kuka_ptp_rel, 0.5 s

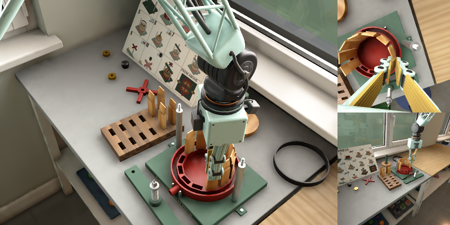R joints 2 41 109 0 30 29, 764 -27 125, 0 0 -100, -52 -86 0, 10. Torso joints 158. Base. Camera 319 -409 906, 44 55 -71, 78 -63 -1

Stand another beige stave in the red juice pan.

PTP_REL {A1 0.17, A2 0.65, A3 0.19, A4 0.76, A5 -0.99, A6 -0.35}
GRIP(0.0)
